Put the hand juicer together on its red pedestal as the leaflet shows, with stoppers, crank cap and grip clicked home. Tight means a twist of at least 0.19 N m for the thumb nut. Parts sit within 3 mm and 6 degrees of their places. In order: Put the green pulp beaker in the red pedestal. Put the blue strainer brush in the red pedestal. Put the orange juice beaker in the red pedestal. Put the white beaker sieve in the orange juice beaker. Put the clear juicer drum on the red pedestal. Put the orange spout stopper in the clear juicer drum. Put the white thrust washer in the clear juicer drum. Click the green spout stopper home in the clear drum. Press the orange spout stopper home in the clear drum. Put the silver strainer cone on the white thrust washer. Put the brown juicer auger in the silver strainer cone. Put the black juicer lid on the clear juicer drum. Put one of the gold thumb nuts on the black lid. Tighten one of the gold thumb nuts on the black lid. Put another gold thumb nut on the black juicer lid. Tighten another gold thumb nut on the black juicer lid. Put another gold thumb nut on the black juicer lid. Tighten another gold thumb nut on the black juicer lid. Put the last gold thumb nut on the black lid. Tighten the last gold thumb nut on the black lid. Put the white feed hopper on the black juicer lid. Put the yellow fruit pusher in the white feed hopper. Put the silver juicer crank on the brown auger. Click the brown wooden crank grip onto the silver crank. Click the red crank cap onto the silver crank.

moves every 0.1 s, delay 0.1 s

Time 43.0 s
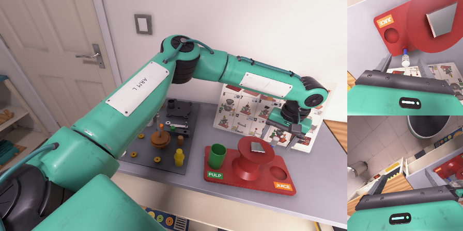C540 R622550231499600500420500560110e620513140 L594612343502600500424501565074e502538352 E536540

L484473506
L469475511e472483510
L455485517e459486515
L446495520500501500500e451493518
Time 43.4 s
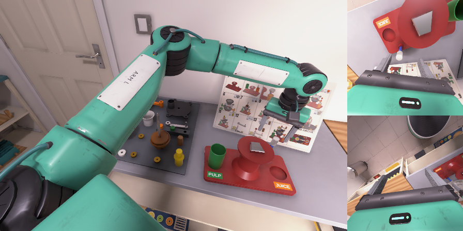C540 R622550231499600500420500560110e620513140 L585601347502600501424501566074e489530356 E536540

L441500522e446497518
L442500521e447498514
L443500521
L442500521500501501500
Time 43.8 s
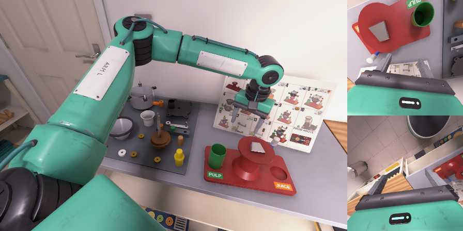C540 R623550231499600500420500560110e620513140 L564601355503600501425501566074e471529362 E536540

L442500521e445505505
L442500521e446504501
L441500522e445506498
L442500522e446508495
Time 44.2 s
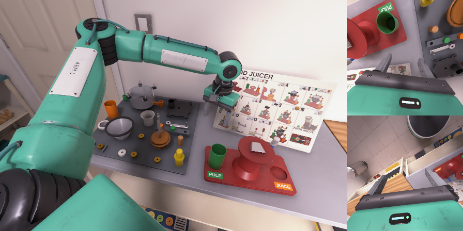C540 R623550231499600500420500560110e621513140 L539601365502600501426501567074e445531365 E536540

L443500521500501500500e448510492
L443500521e449511489
L443500521500501501500e452513487
L443500521e455515485
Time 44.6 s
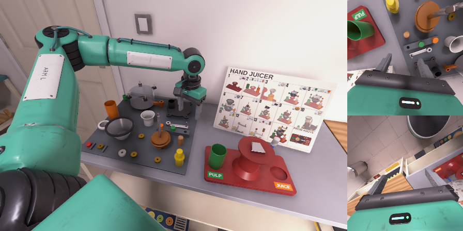C540 R623550231499600500420500560110e621513140 L511602377503600501426501568074e415537360 E536540

L443500521e455515482
L443500520e460516481
L443499521500501501500e462518480
L443499522e465517479
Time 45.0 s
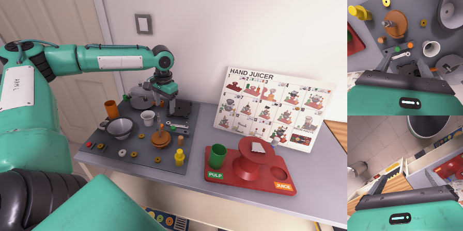C540 R623550231499600500420500560110e621513140 L489602386502600501427501568074e400542353 E536540

L444500522
L444500521
L443500521
L444499521500501500500
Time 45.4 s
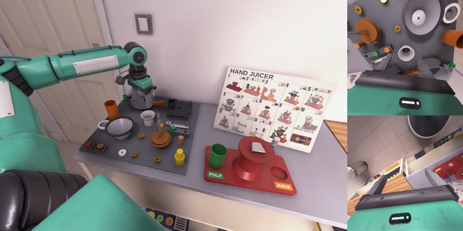C540 R623550231499600500420500560110e621513140 L460602397502600501427501569074e382553341 E536540

L444499521
L444500521
L446500520
L450500519
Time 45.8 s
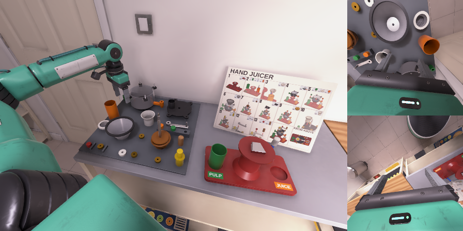C540 R623550231499600500420500560110e621513140 L439603406503600501428501570074e376557335 E536540

L463505515501501501500
L475510509
L489511504
L497510501
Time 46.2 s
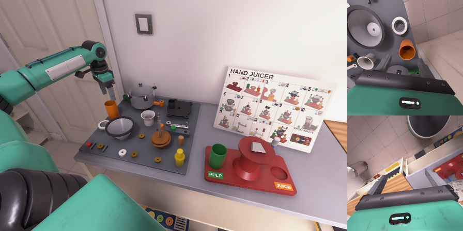C540 R623550231499600499420500560110e621513140 L422605413502600501429500570074e373560332 E536540

L500507499
L500504499
hold
hold
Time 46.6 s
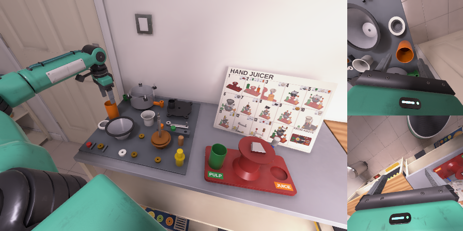C540 R623550231499600499420500560110e621513140 L421609414502600502429500570074e373560332 E536540

L501499499
hold
hold
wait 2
L501498498
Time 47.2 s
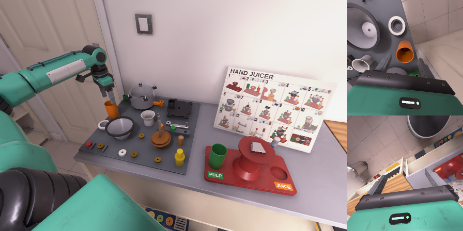C540 R623550231499600499420500560110e621513140 L421609414502600502429500570074e373560332 E536540

hold
hold
hold
L500508499499500500500
L500518499
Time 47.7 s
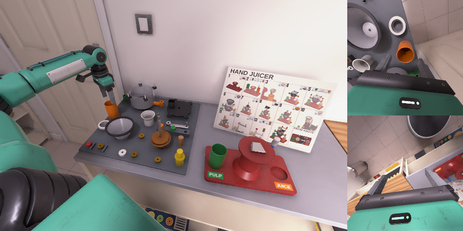C540 R623550231499600499420500560110e621513140 L421609413502600502429500570074e373560332 E536540

L500521499
L500519499
L500514499
L500510499
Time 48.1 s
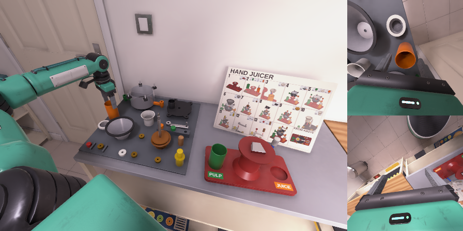C540 R623550231499600499420500560110e621513140 L421618413501600501429500570074e374560332 E536540

L501506499
L501503499
hold
hold
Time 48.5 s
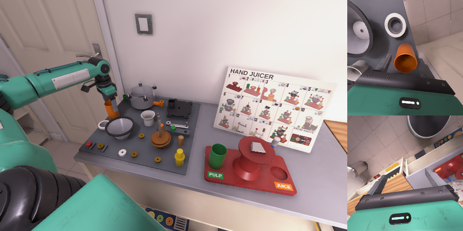C540 R623550231499600499420500560110e621513140 L421622414501600501429500570074e374560332 E536540

hold
L500499499500500500472
hold
hold
hold
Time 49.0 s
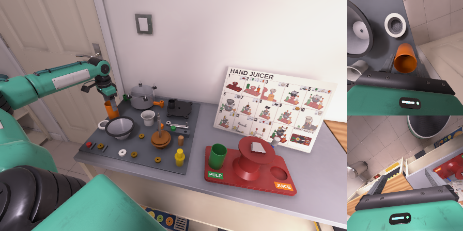C540 R623550231499600499420500560110e621513140 L421622414501600501429500570055e374560333 E536540

L500493499
L499482498
L501468498
L504455497
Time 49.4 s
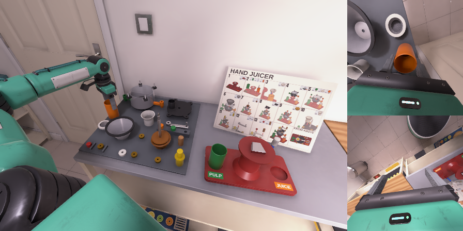C540 R623550231499600499420500560110e621513140 L421617413502600501429501570055e373560332 E536540

L516456491500499500500
L535467482
L548480476
L554487474
